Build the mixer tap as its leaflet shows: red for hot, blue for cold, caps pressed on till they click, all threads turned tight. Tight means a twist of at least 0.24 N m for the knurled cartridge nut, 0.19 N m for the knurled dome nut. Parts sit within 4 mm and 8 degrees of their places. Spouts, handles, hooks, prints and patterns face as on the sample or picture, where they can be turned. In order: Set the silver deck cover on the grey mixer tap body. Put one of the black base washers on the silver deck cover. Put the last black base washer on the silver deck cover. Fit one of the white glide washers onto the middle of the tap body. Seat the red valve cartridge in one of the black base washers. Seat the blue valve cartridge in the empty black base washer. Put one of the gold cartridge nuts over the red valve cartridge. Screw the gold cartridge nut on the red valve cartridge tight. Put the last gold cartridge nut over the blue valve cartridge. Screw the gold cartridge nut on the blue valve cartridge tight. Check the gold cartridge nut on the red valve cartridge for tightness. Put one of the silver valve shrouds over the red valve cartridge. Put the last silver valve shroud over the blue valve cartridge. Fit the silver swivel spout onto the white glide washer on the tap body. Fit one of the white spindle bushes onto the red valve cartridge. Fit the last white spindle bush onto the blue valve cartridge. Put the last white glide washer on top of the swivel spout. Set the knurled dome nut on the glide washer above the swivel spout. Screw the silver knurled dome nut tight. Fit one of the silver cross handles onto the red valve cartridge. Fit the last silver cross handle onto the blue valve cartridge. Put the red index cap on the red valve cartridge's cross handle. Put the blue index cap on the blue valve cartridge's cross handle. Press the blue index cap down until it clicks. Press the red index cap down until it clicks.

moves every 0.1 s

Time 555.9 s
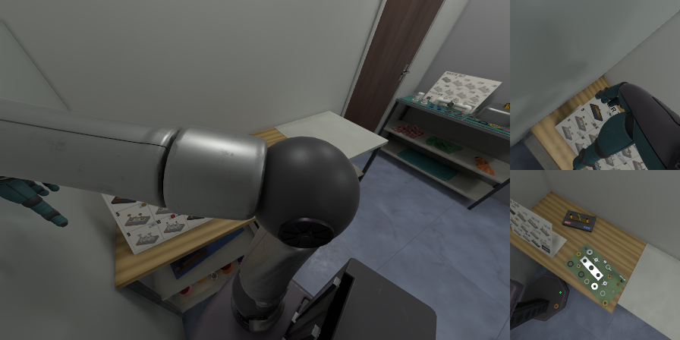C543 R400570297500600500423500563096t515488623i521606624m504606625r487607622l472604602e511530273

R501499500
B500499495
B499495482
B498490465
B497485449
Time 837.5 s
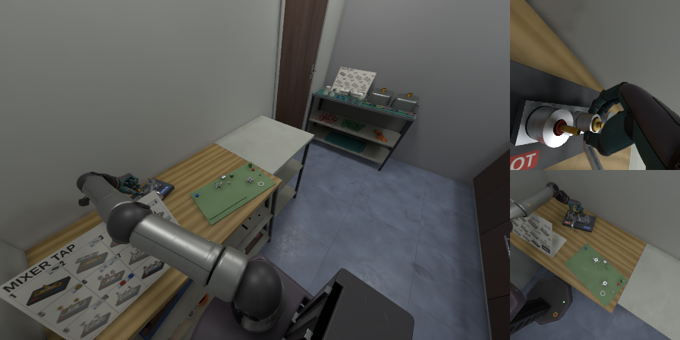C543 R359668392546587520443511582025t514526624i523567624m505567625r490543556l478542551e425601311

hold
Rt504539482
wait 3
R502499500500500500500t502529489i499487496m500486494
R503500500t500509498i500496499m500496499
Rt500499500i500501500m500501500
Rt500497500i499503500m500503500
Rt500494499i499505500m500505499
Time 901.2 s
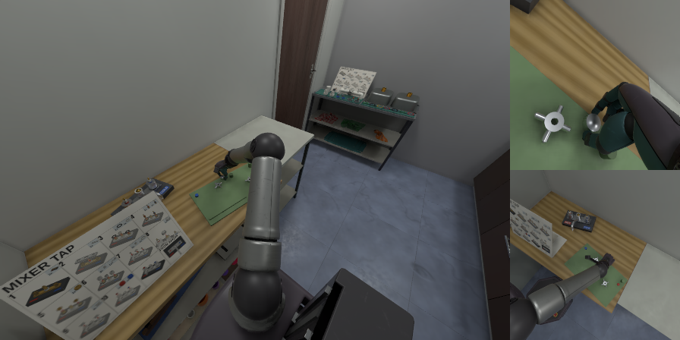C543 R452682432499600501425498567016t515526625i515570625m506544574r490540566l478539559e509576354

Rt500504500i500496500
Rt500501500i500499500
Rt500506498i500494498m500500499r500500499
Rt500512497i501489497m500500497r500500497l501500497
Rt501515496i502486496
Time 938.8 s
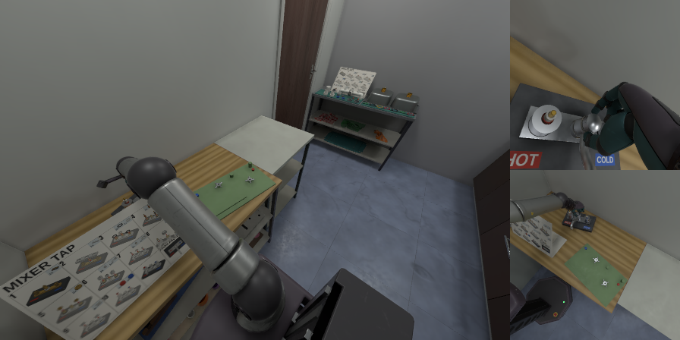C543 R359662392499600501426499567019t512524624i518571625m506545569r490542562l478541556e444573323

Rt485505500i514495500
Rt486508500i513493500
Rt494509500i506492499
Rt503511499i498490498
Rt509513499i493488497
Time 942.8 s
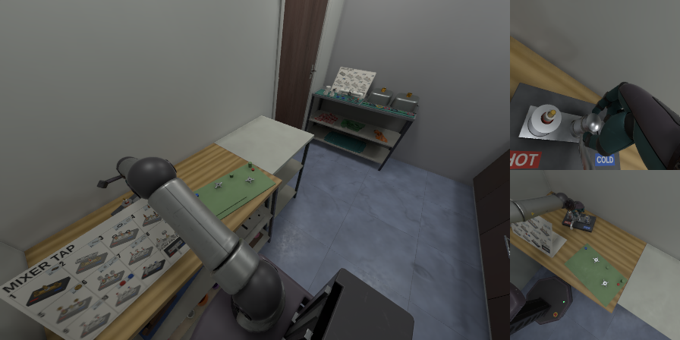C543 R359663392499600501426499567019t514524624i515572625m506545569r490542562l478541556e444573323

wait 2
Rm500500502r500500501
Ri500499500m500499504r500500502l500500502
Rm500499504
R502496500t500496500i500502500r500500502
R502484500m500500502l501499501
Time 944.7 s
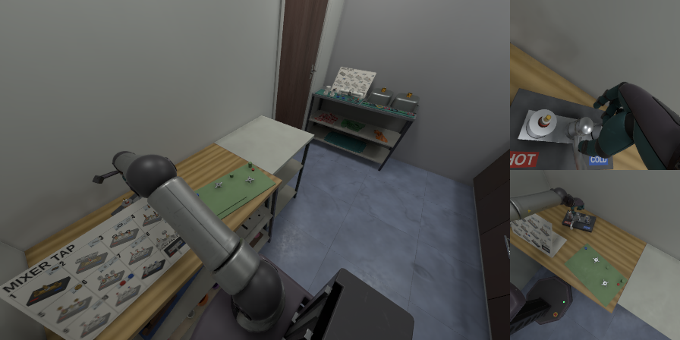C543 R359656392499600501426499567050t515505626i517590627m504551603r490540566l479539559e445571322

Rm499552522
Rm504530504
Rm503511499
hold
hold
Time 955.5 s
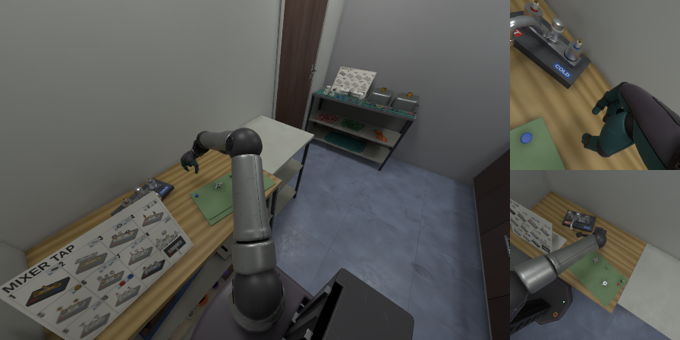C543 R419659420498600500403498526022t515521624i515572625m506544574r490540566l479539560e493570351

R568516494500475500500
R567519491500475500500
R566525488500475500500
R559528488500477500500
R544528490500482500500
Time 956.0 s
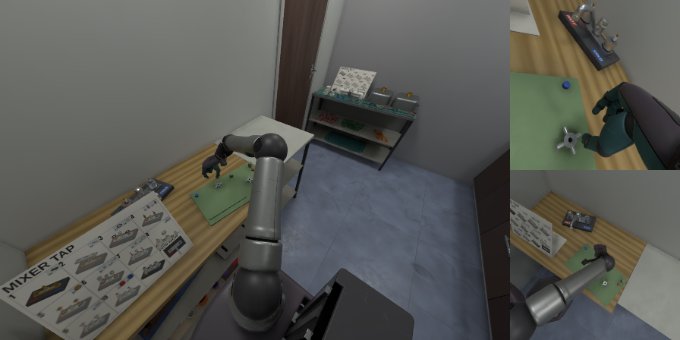C543 R442667417498600500400498496022t515521624i515572625m506544574r490540566l479539560e511576354

R527523493500488500500
hold
R505507497
hold
hold
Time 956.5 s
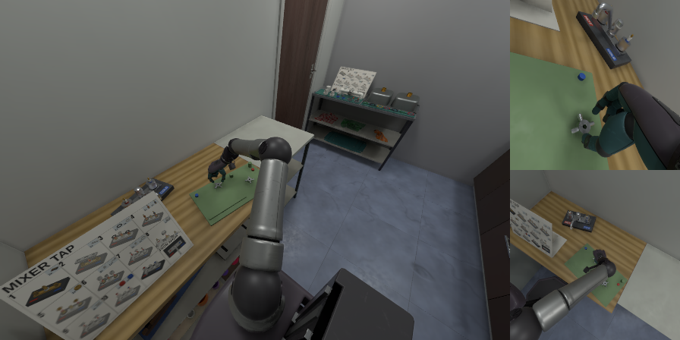C543 R449673415498600499401498485022t515521624i515572625m506544574r490540566l479539560e515581356

hold
hold
hold
hold
R499499498
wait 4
R500502499
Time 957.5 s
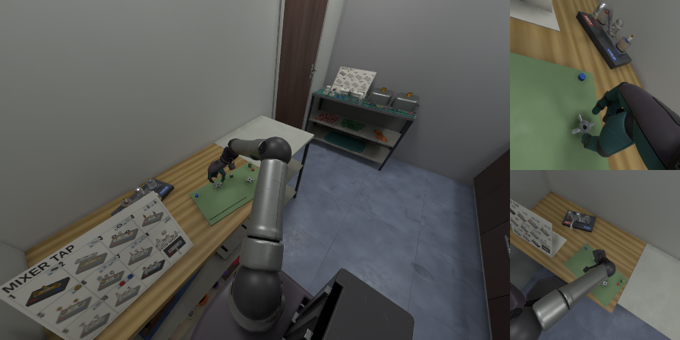C543 R448673415498600499401498485022t515521624i515572625m506544574r490540566l479539560e515580356

R500507500
R500515501
R499522502500499500500
R499522501
R500518500
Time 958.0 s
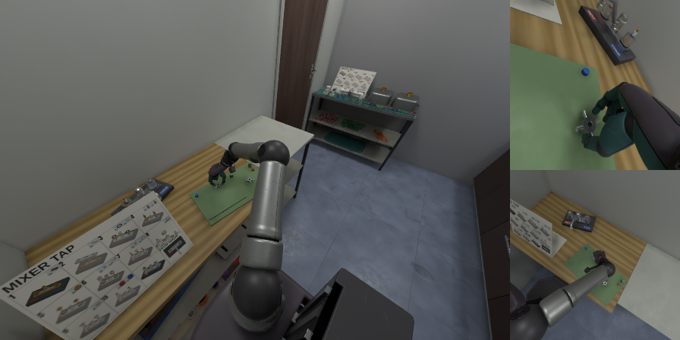C543 R448680416498600499401498485022t515521624i515572625m506544574r490540566l479539560e514585358

R500511499
R500505499501500500500
hold
hold
hold
Rt500506500i500496500
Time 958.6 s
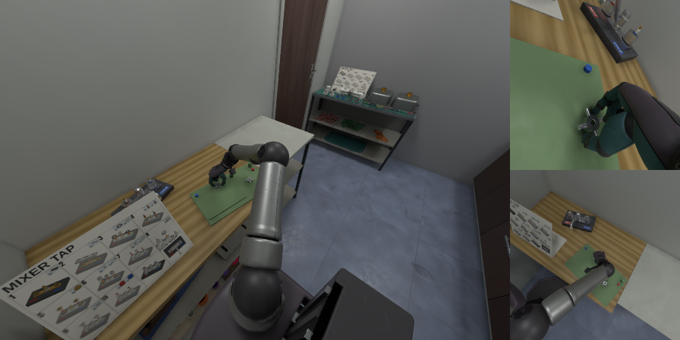C543 R448682416498600500401498485021t515521624i515572625m506544574r490540566l479539560e514586358

hold
Rt500506500i500496500
Rt500504500i499496500
Rt500504500i499496500
Rt500504500i500496500
Rt501502499
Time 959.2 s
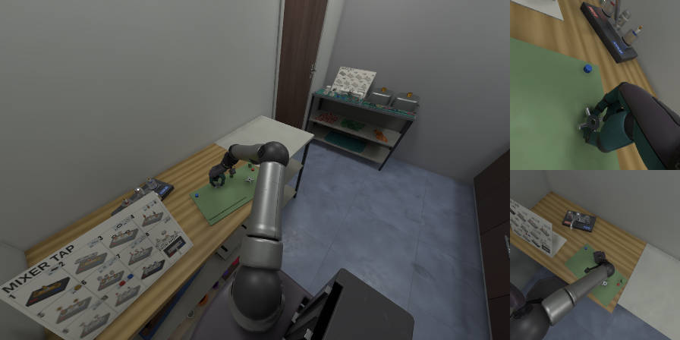C543 R448682416498600500401498484011t515529625i515567626m506544574r490540566l479539560e514586358

Rt501510497i502490497m500500498r500500498l500500498
Rt502517494i503483494m500500497r500500497l501500497
Rt502519494i503481494m500500497r500500497
R501498498t502519494m500500497r500500497l501501497
R501493498m500500497r500500497
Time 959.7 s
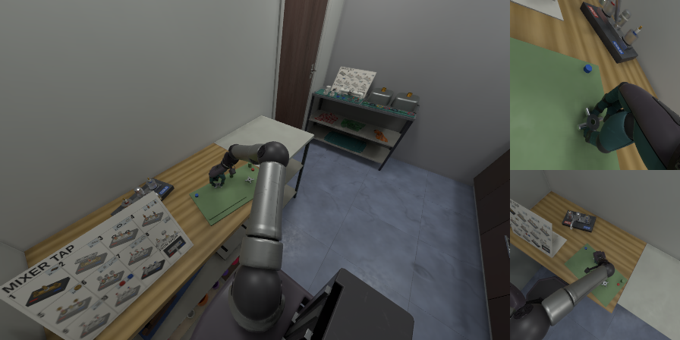C543 R448682416498600500401498484009t515530624i516565625m506544571r490540563l479539557e514586358

R500487499m500500497r500500497l500500498
R500480499m500500497r500500497l500500498
R500477499
R500476499m500500497r500501497l500501498
R500478499
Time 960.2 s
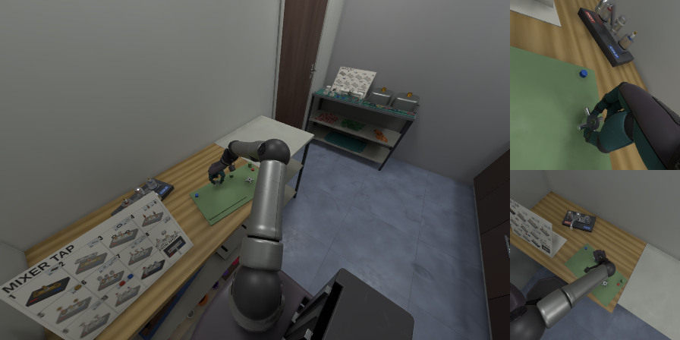C543 R448675416498600500401498484009t515530624i516565625m506544566r490540559l479540553e515582357

R500484499m500500497l500501498
Rm500501498r500501499
hold
hold
Rm500500499r499501499l500501499
hold
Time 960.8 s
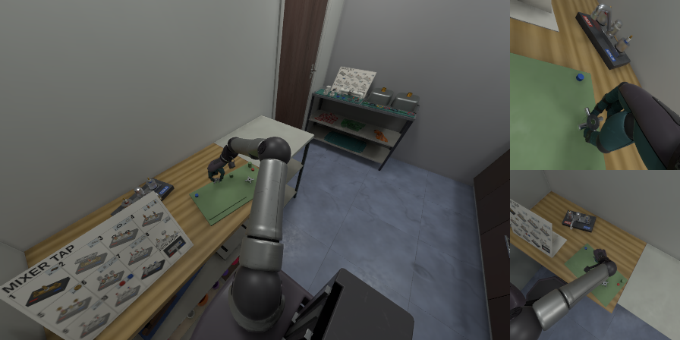C543 R448672416498600500401498484010t515530624i516565625m506545563r490542556l478542551e515580356

R500497499
R498490498
R494480496500499500500
R481467490500498500500
R466458484500497500500
R451456478500496500500
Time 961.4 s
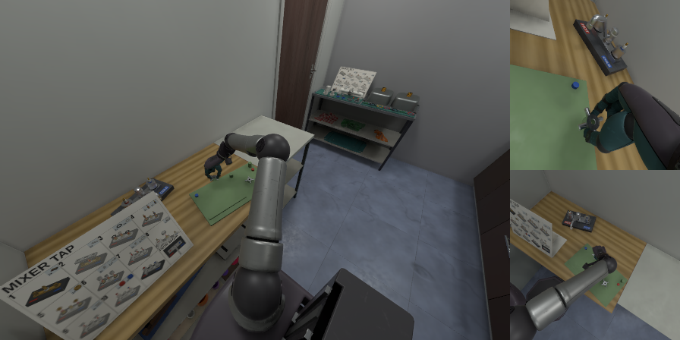C543 R443664414498600500401498483010t515530624i516565625m506545562r490542556l478542551e512576354

R442460474500496500500
R436467472500496500500
R434472471500496500500
R432476470500496500500
R431480469500496501500
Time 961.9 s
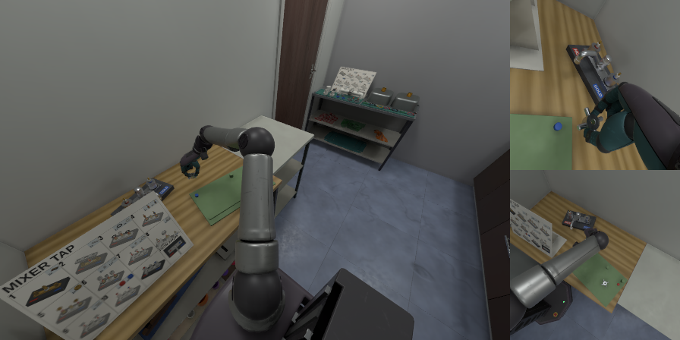C543 R419651404498600499403498478010t515530624i516565625m506545562r490542556l478542551e500569351

R430483469500495501500
R429486469500495501500
R429488469500495500500
R429491468500496500500
R429494468500496500500
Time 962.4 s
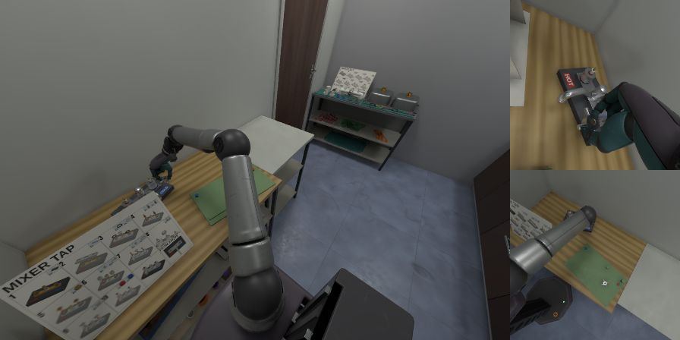C543 R394647394498600499404498472010t515530624i516565625m506545562r490542556l478542551e485572350

R429497468501496501500
R429500469501495501500
R429504468500495501500
R430510469500496500500
R434517470500496500500
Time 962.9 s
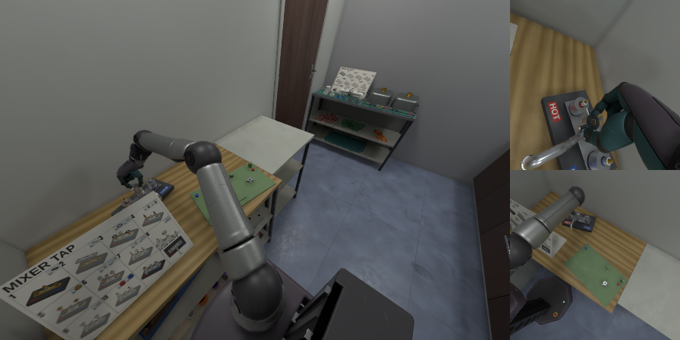C543 R366647382498600499406497466010t515530624i516565625m506545562r490542556l478542551e464580347

R449522477
R467522484
R484516492501499501500
hold
hold
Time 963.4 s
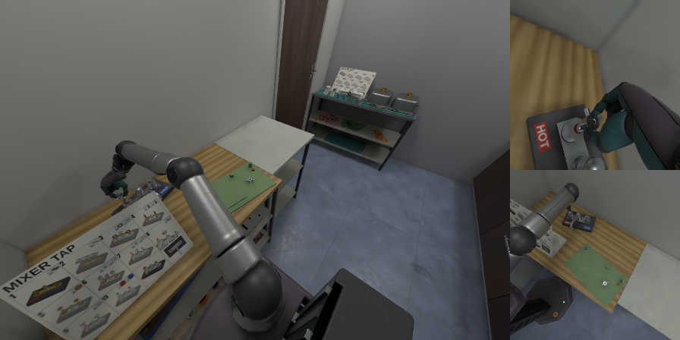C543 R352655376498600499407498463010t515530624i516565625m506545562r490542556l478542551e453590344

hold
hold
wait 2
R503500500
hold
hold
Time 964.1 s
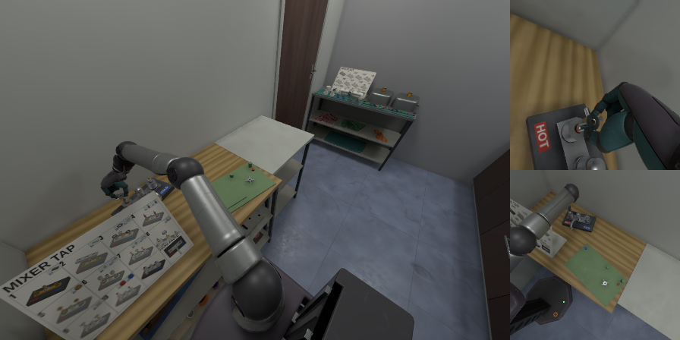C543 R353655376497600499407497463010t515530624i516565625m506545562r490542556l478542551e453590344

hold
hold
R502502500
R502505501
R502509501499500500500
R502510500
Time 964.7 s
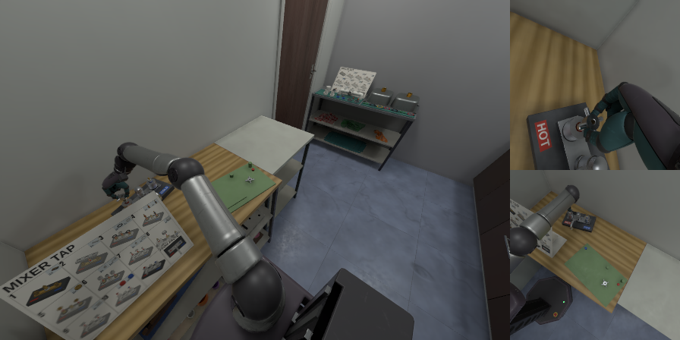C543 R353657376497600499407497463010t515530624i516565625m506545562r490542556l478542551e453591344

hold
hold
hold
R501500500
hold
hold
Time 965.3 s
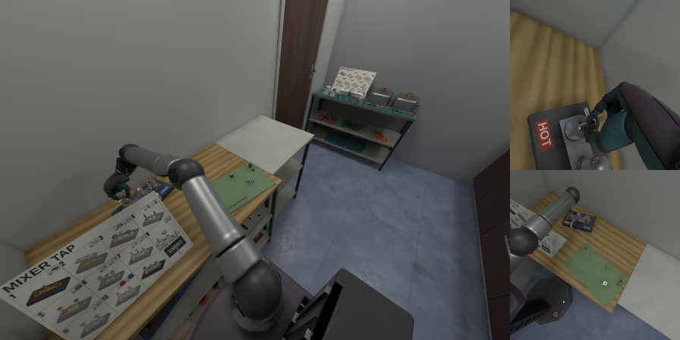C543 R353659376497600498407497463010t515530624i516565625m506545562r490542556l478542551e453592345

R501500499501499500500
R501500499t503519494r500501500
R501501499
R501502499
R502505499
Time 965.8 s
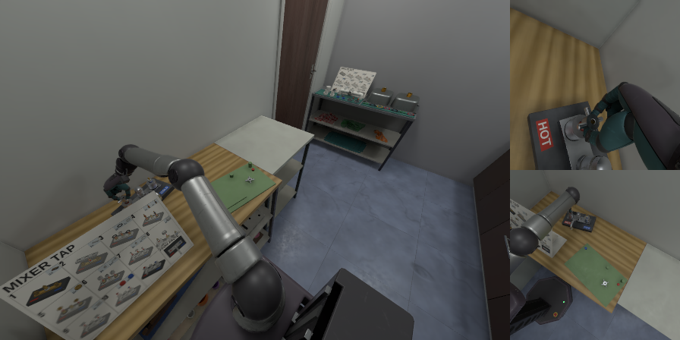C543 R353659376498600499407497462010t516530624i516565625m506545562r490543556l478542551e452592345

R502507499
R502506499
hold
hold
hold
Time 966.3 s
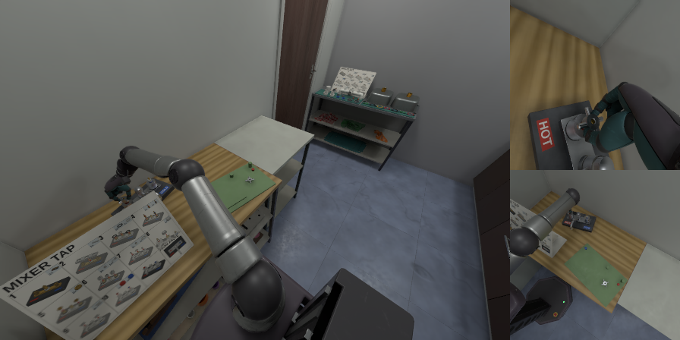C543 R353661376497600499407497463010t516530624i516565625m506545562r490543556l478542551e452593345

R502502499
hold
hold
R502505499500499500500
R502508499500498500500
R502510499500497501500
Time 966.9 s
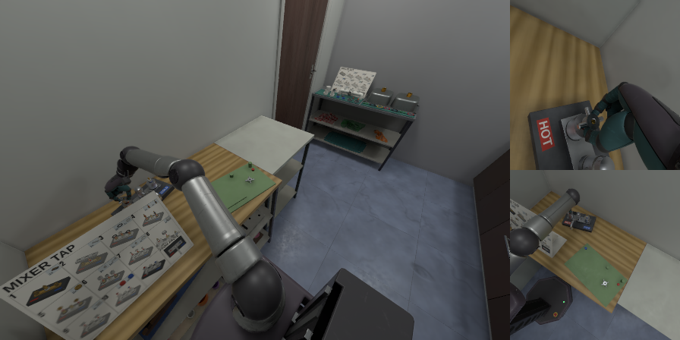C543 R353661376497600500408497462009t516530624i515565625m506545562r490543556l478542551e452593345

R502511499
R502509499
R502506499500499500500
R502502499
R501500499
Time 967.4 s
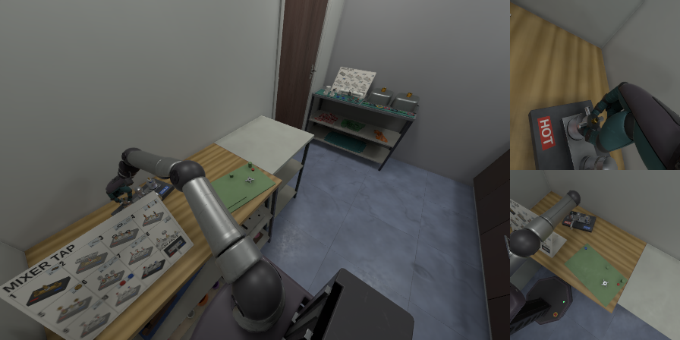C543 R353663376496600500408496460009t516531624i515565625m506545562r490543556l478542551e452595346

R501499499
R501498499
Rt501518494i503481493
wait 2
Rt500509498i501490498
Rt501500500i500500501
Rt500498500i500502500
Rt500496500i500504500
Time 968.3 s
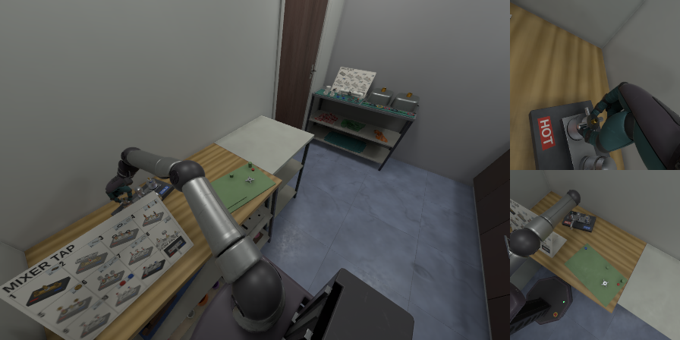C543 R353663376497600499409497460012t516529624i515566626m506545562r490543556l478542551e452595345

Rt500493500i500506499m500499503r500499502l500499501
Rt499493500m500498507r500500504l501497503
Rt499496500i500503500m500499509r500499504l500499504
Rr500497504l500499503
R501494500m500501504r500498504l501499506
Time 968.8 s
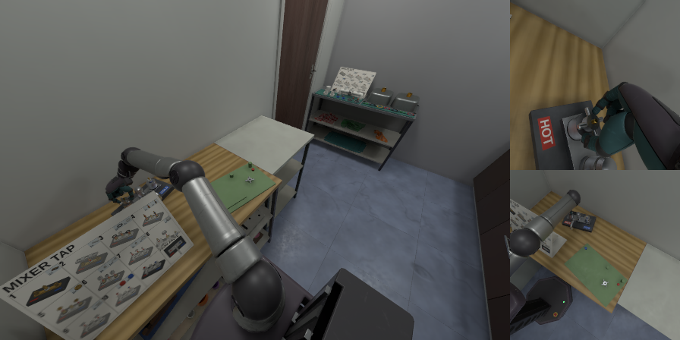C543 R353663376497600499409497460022t515521624i515573625m506543571r490541561l478540554e452595345

R501486500m500500503r500499505
R507474502500501500500r500501503
R518461506500504500500r500500502
R534457511500507500500
R550461516500510500500
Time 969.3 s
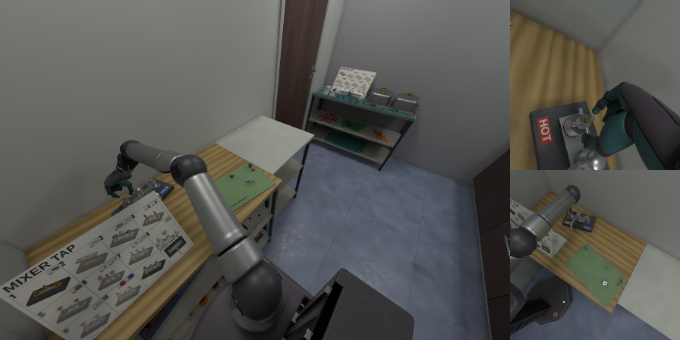C543 R357653378497600500407497463022t515521624i515573625m507543574r490540566l479539559e457587345

R561471520500512500500
R567480522500513500500
R569486524500513500500
R570490524500513500500
R571493524500513500500
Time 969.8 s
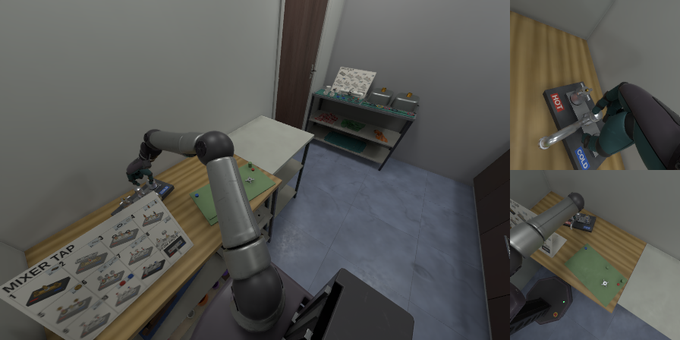C543 R381644387496600501402496479022t515521624i515573625m507543574r490540566l479539559e478569346

R571495524500513500500
R571497524499513499500
R571499524499513499500
R570501523499513499500
R571503523500513500500
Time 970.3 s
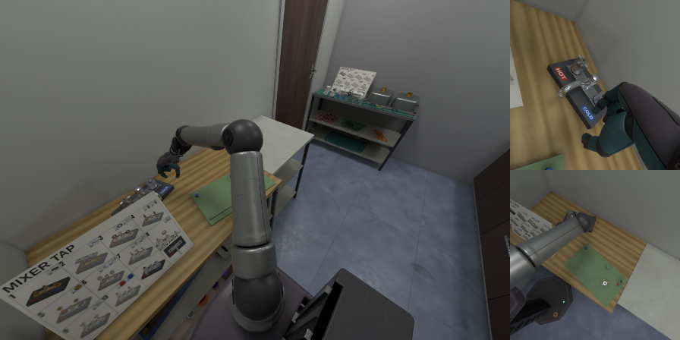C543 R408644396497600501400497496022t515521624i515573625m507543574r490540566l479539559e497560344

R570504523500513500500
R570505524500513500500
R570506524500513500500
R570508524500513499500
R570510523500513499500
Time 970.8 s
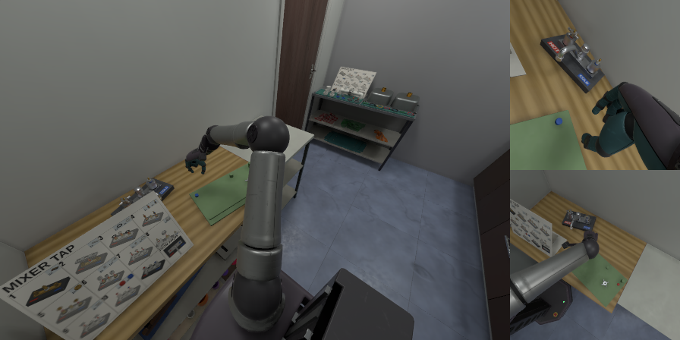C543 R436646406497600501401496514022t515521624i515573625m507543574r490540566l479539559e512557341

R569511523500513499500
R569513522500513500500
R569515523500513500500
R569517523500513500500
R567520523500513500500
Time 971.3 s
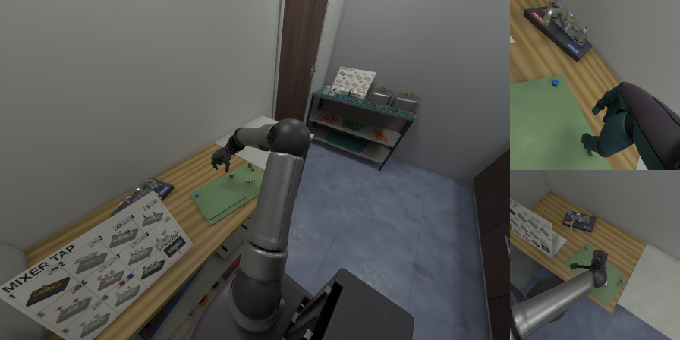C543 R460650414497600501405497531022t515521624i515573625m507543574r490540566l479539559e521557338

R566524522500512500500
R565527521500512500500
R561534519500512500500
R556541518500512499500
R544543514500510499500
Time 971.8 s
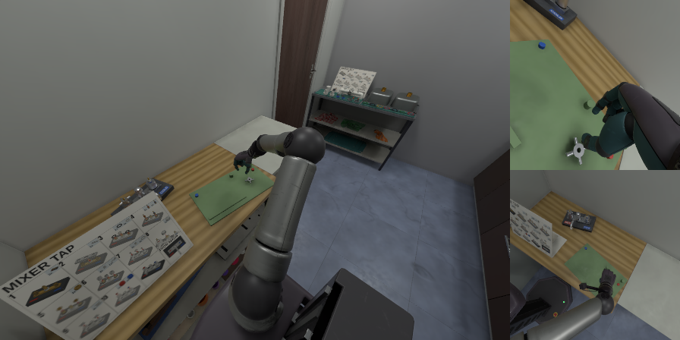C543 R484662423497600501411497546022t515521624i515573625m507543574r490540566l479539559e531565341

R530539509500507499500
R517528504500505500500
R507516501
hold
hold
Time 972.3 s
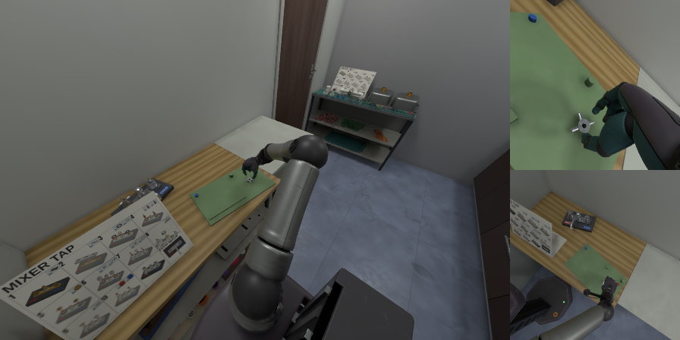C543 R492673426497600501415497553022t515521624i515573625m507543574r490540566l479539559e535571344

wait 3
R499499498
hold
R498499498
hold
hold
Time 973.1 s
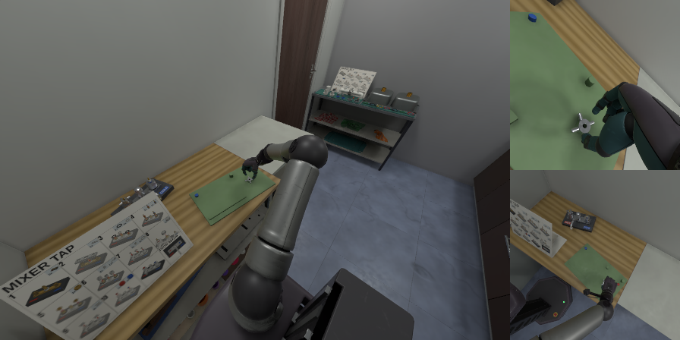C543 R492673426497600501415497553022t515521624i515573625m507543574r490540566l479539559e535571344

hold
R500503499501499500500
R500507500
R500516500501499499500
R500521501500499499500
R500522500
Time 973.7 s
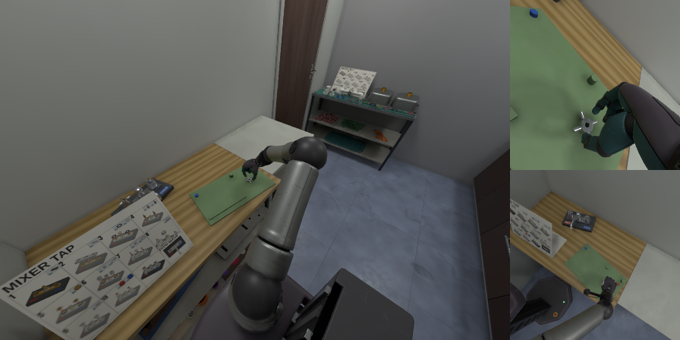C543 R492677426498600502414497552022t515521624i515573625m507543574r490540566l479539559e536574345

R500517500
R500511499
hold
hold
hold
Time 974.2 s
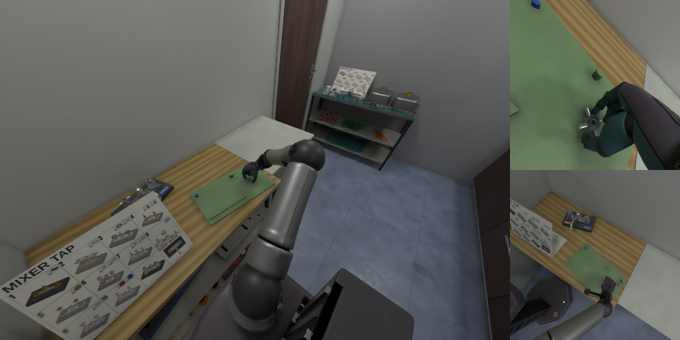C543 R492682426498600501414498551022t515521624i515573625m507543574r490540566l479539559e536577347

hold
Rt500505500i500495500
hold
Ri500495500
Rt500504500i500495500
Ri500495500
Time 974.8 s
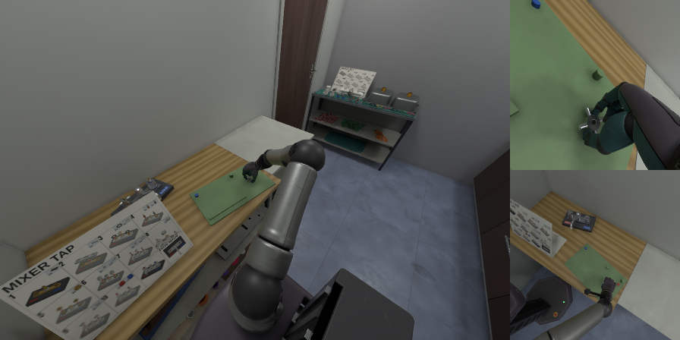C543 R492682426498600501414498551014t515526624i515568626m507543574r490540566l479539559e536577347

Rt500504500i500494500
Rt500501500i500498499
R501499499t500508498i501491497m500500499r500500499l500500499
Rt501515496i502485495m500500497r500500497l500500497
Rt502520493i503481493l501500497
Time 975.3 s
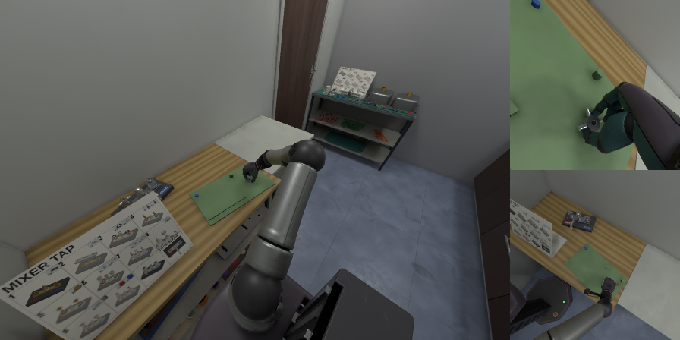C543 R492682426498600501414498551011t515528624i515564625m507543574r490540565l479539559e536577347

R500496499m500500497r500500497
R500490499i503481494m500500497r500500497l501501497
R500483499m500500497
R500478499m500500497r500500497l500500498
R500476499m500500497r500501497l500500498
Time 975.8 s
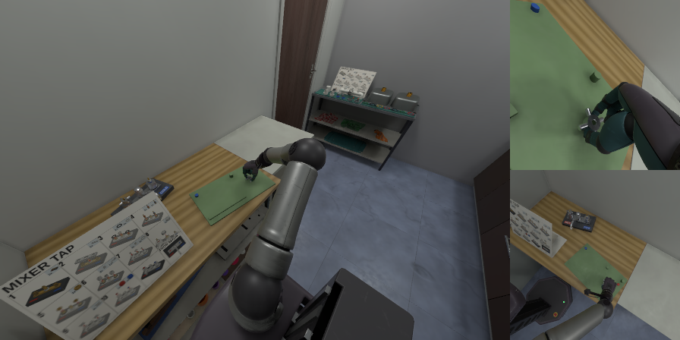C543 R492679426498600501414498551009t515530624i515564625m507544569r490540560l479540554e536574346

R500477499
R500481499i503480493m500500497r500501498l500501498
hold
hold
Rm500501498r499501499l500501499
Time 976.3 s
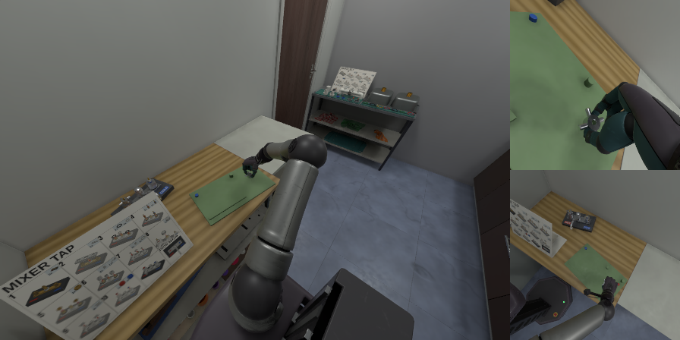C543 R492672426498600501414498551009t515530624i515564625m507544564r490541557l479540552e535571344

hold
hold
R496491499t501518495r500502499l500501500
R489484498500502500500
R472476495500504500500
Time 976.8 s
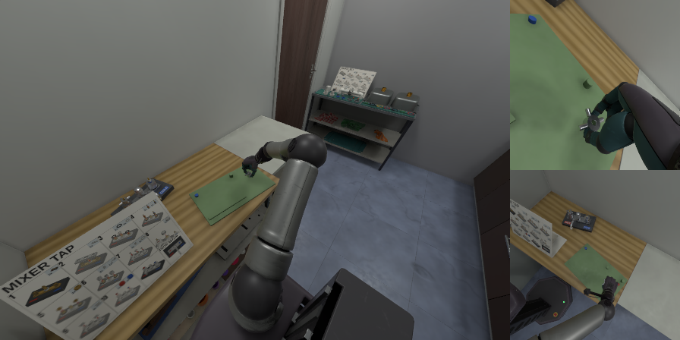C543 R491670426498600501414498552010t515529624i515564625m507545563r490543556l478542551e534570343

R455472492500507500500
R441473490501508500500
R434475489501509500500
R431479488501510500500
R430482488500510500500
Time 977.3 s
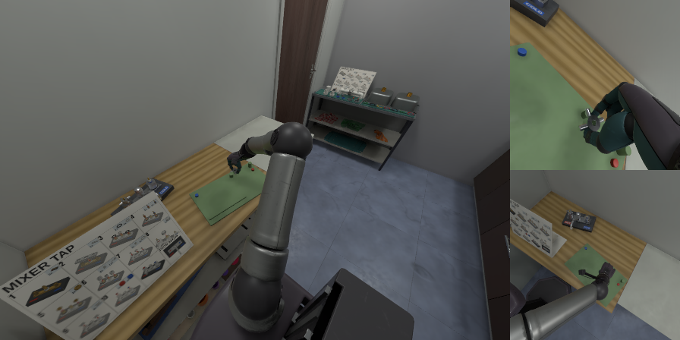C543 R470661423498600502420498560010t515529624i515563625m507545563r490543556l478542551e520560340

R429485488500510500500
R428486488500510500500
R428487488501510500500
R428487488501510500500
R429489488501510500500
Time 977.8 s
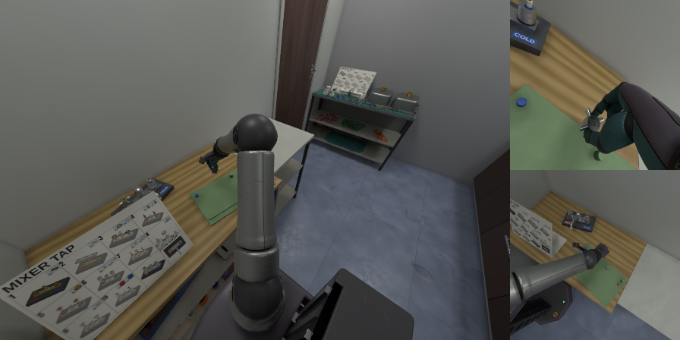C543 R442656419499600502429498571010t515529624i515563625m507545563r490543556l478542551e498553337

R428490489501510500500
R428491488500510500500
R428491488500510500500
R427492488501510500500
R427493488501510500500
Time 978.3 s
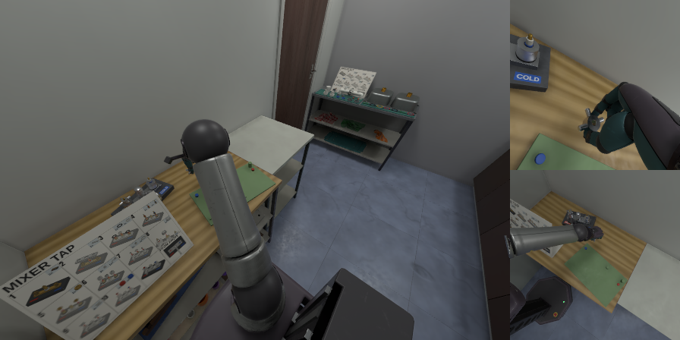C543 R417654416499600502440498580010t515529624i515563625m507545563r490543556l478542551e473555330

R427494488501510500500
R427495488501510500500
R428496488501510500500
R428497488501510500500
R428499488500510500500
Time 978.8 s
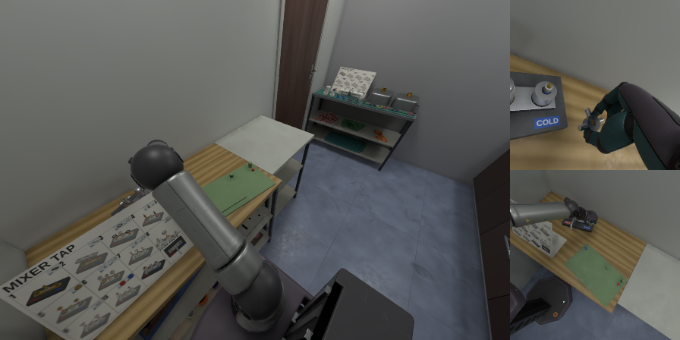C543 R388652412500600503451498587010t515529624i515563625m507545563r490543556l478542551e449565321

R430502488500509500500
R442506490500508501500
R458508492501506501500
R477506495t502520494
R490503498
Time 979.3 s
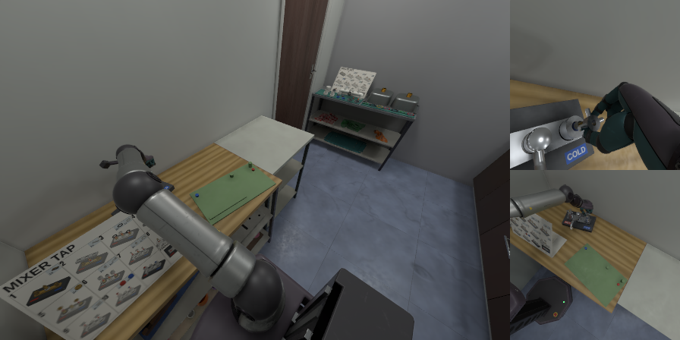C543 R367655409500600503460497592010t515529624i515564625m507545563r490543556l478542551e436580317

hold
hold
hold
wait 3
R503499501
hold
